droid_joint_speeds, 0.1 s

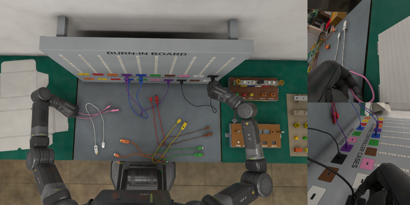R joints 24 59 -24 85 -69 46 58, 548 -365 186, 81 3 -59, -2 100 3, 5, tips 15 32 124, 16 58 126, 7 46 62, -10 44 56, -22 42 50. L joints 37 38 -29 48 82 -102 -155, 427 364 4, 22 -27 -94, 77 64 0, 0, tips 16 -42 107, 19 -51 108, 7 -45 63, -10 -43 56, -22 -42 51. Torso joints 383. Base. Camera 308 -67 1275, 13 -1 -99, 1 -100 1

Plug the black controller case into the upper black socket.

[0.00, 0.00, 0.00, 0.00, 0.00, 0.00, 0.00, 0.95, -0.005, -0.075, 0.020, -0.010, 0.075, 0.025, 0.000, 0.000, 0.000, 0.000, 0.000, 0.000, 0.000, 0.000, 0.000, 0.00, 0.00, 0.00, 0.00, 0.00, 0.00, 0.00, 1.00, 0.000, 0.000, 0.000, 0.000, 0.000, 0.000, 0.000, 0.000, 0.000, 0.000, 0.000, 0.000, 0.000, 0.000, 0.000, 0.000, 0.000, 0.000, 0.00]
